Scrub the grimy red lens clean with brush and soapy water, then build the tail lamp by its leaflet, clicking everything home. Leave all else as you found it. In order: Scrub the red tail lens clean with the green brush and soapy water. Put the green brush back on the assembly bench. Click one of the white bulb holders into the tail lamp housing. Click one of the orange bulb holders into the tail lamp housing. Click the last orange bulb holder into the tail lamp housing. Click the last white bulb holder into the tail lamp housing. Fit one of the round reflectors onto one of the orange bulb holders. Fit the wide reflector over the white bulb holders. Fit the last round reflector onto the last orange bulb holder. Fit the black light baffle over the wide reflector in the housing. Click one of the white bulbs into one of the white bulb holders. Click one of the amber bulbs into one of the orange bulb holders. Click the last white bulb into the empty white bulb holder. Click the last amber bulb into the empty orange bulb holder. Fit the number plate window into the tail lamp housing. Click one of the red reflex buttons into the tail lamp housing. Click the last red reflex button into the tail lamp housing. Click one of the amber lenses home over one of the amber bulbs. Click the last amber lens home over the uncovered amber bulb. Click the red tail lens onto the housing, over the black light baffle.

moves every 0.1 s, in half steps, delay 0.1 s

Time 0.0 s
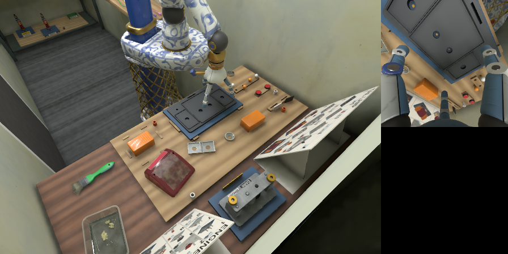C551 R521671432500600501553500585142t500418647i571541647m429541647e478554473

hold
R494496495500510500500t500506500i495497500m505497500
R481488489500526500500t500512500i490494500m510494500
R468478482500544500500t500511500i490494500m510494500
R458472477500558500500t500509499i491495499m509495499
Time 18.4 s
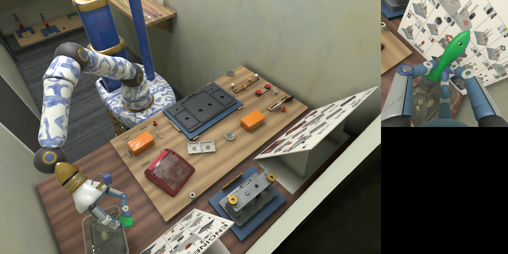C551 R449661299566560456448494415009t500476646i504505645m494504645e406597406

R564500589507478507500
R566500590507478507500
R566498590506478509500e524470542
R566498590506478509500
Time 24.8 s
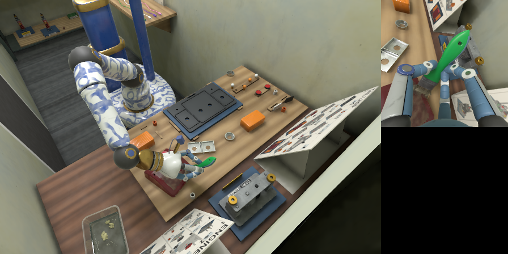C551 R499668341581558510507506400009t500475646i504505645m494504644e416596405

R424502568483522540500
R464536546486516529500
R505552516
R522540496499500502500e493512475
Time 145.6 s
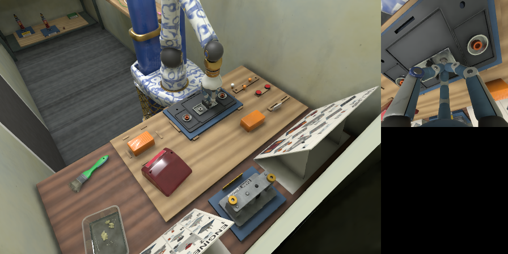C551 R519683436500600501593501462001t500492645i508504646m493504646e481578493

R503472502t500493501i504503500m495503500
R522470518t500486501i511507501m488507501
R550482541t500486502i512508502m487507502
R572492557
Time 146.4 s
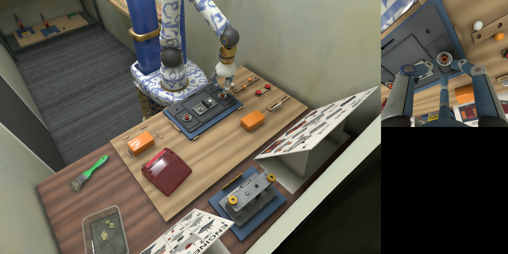C551 R541678454499600500593501462031t500476646i520512647m480511647e482578494

R588502569e507502399
R588504569501500498500e522514378
R590506570e546524388
R588514569e568532416
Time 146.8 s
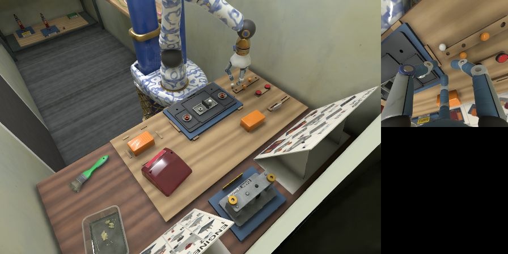C551 R559678468498600500593502463031t500476646i520512647m480512647e487580471

R584520565e581534443
R564528551e570532464
R543534533500500497500
R520528517
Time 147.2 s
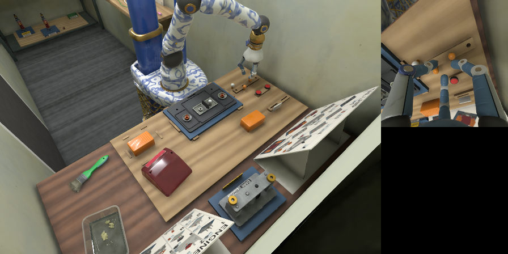C551 R573684479498600499593501463031t500476646i520512647m480512647e502587462

hold
R500502500
hold
hold
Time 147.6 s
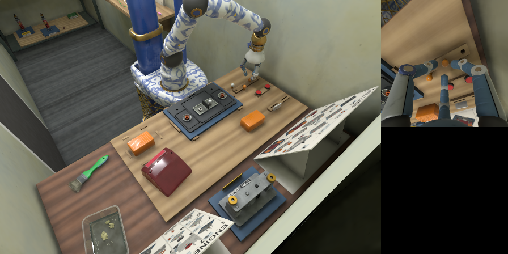C551 R574686480499600499593501463031t500476646i520512647m480512647e503588462

R501510498
R503524500502500501500
R503532500
R502528501
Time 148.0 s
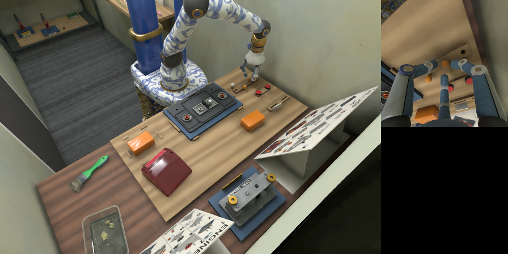C551 R574689480498600500593501463031t500476646i520512647m480512647e505589461

R500518500
hold
hold
hold
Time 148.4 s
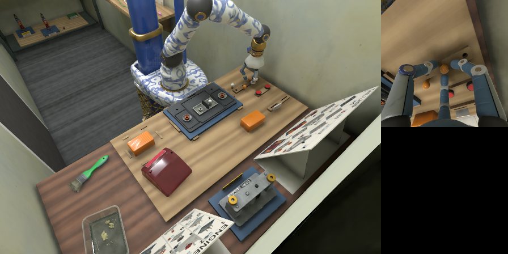C551 R574692480499600500593501463031t500476646i520512647m480512647e506590460

Rt500504500i496498500m504498500
Rt500505500i495497500m505497500
hold
Rt500505500i495497500m505497500
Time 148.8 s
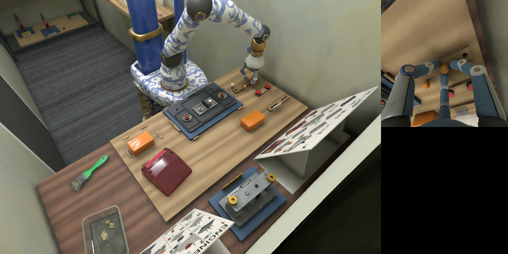C551 R574692480499600500593501463024t500480646i517510647m483510647e506590460

Rt500505500i495497500m505497500
Ri495497500m505497500
Ri497498499m503498499
Rt500503498i495497497m505497497
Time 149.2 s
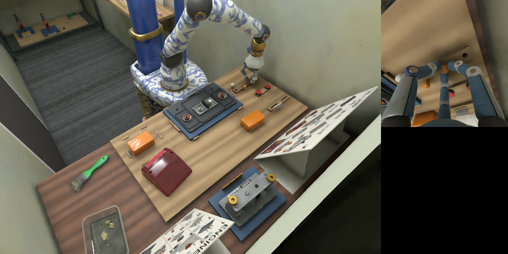C551 R574692480499600500593501463015t500484647i513508648m487508648e506590460

Rt500506497i491495495m509495495
Rt500509495i489493493m512494493
R500494500m511494494
R498476499t500508496
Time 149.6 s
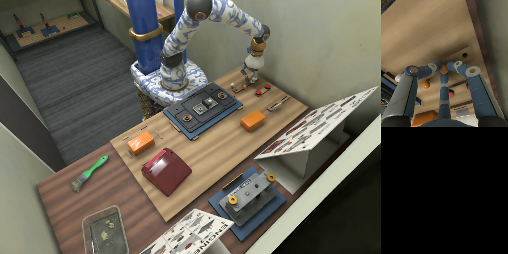C551 R574692480499600500593501463013t500485646i512507646m487507646e506590460

R490456493500504500500
R467446474500514500500
R442448453500522500500
R421462438500528500500e414462551
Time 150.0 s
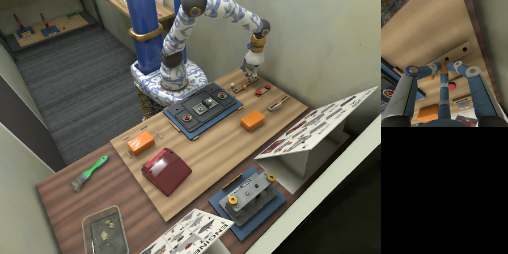C551 R570683476499600500590501457013t500485646i512507646m487507646e495584466

R412480431500532500500
R408494429500534503500
R407498430500534503500
R410500430499534502500
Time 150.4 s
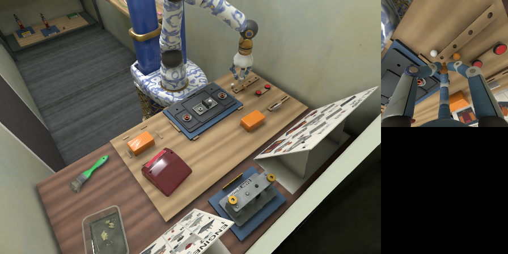C551 R552679462499600501578501437013t500485646i512507646m487507646e482578484

R415502436499532502500
R433504449499524502500
R454504464499516502500
R476502482
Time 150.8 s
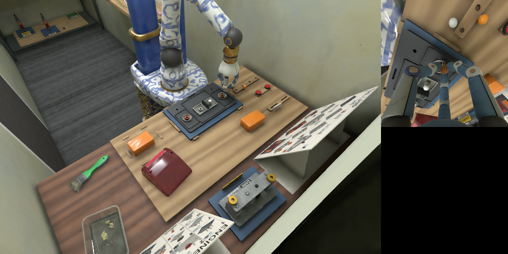C551 R535680449500600501562501422013t500485646i512507646m487507646e482578495

R492500494500504500500
R500500500
R500500500499500502500
hold
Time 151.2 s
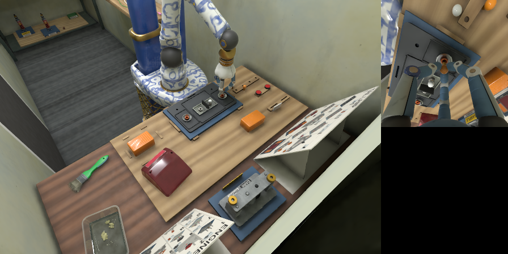C551 R534680448500600501561501421013t500485646i512507646m487507646e482578496

hold
R502510501499500502500
R503518502496500502500
R501518498
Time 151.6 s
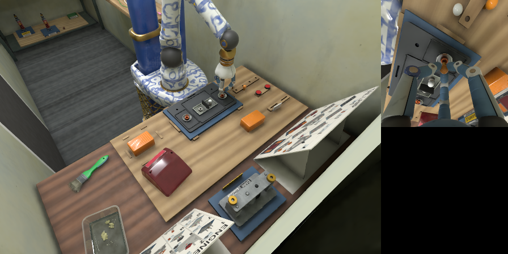C551 R534682449499600499561500421013t500485646i512507646m487507646e482578494

R500514497
R500516497
R500516500
R502510501498500499500
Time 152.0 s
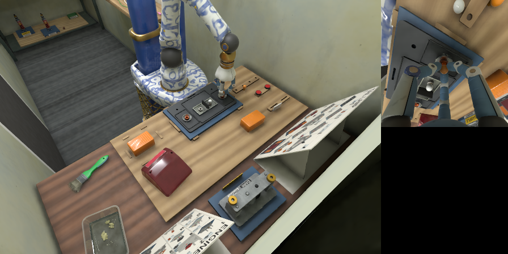C551 R534685448498600499561500421013t500485646i512507646m487507646e481577490

hold
hold
R500500500
Rt500506498i493495496m508496496
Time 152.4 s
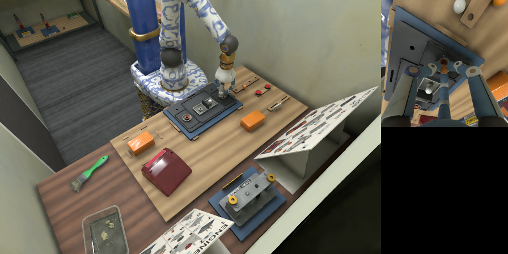C551 R534686448499600498561499421013t500485646i512507646m487507646e481577490

Rt500502499i498498499m503499499
Rt500499500i501500500m499500500
Rt500499500i501501500m499501500
Rt500498500i501501500m498501500
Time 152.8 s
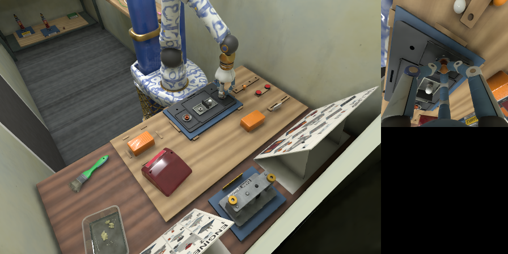C551 R535686448499600498561499421016t500483646i513508647m486507647e481577490

Rt500498500i502501500m498501500
Rt500496500i503502500m497502500
Rt500497500i504502500m496502500
Ri504502500m497502500
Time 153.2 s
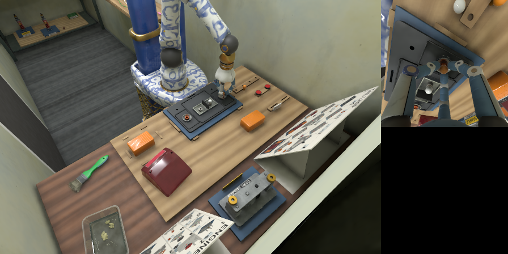C551 R535686448499600498561499421022t500480646i515509647m484509647e481577490

hold
R500496500
R498480499
R498466499
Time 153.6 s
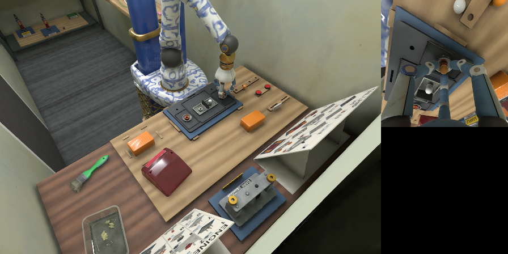C551 R535685448499600498561499421026t500479646i518510647m481510647e481577492

R500472500
hold
hold
hold
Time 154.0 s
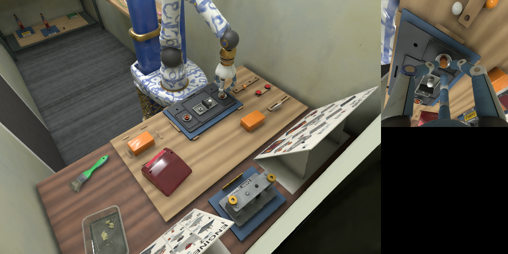C551 R535681448499600498561499421027t500479646i518511647m481510647e482578495

Rt500504500i496498500m505498500
hold
Rt500504500i495497500m505498500
Rt500504500i495497500m505497500
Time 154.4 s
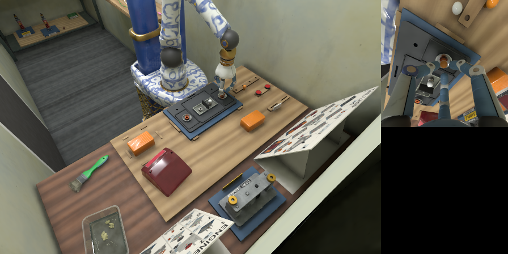C551 R535681448499600498561499421019t500483646i515509647m485509647e482578495

Rt500504500i495497500m505497500
Rt500504501i495497500m505497500
Rt500504500
Rt500501500i498499499m502499499
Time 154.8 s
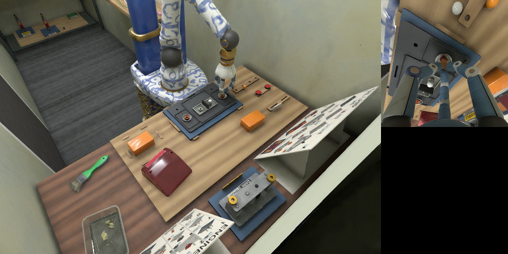C551 R535681448499600498561499421008t500487647i510506647m490506647e482578495

Rt500506497i492495495m509495495
Rt500502500i499499500m501499500
R498506499503500500500t500504499i495497498m505497498
R497516498506500499500t500503499i495498498m505498498
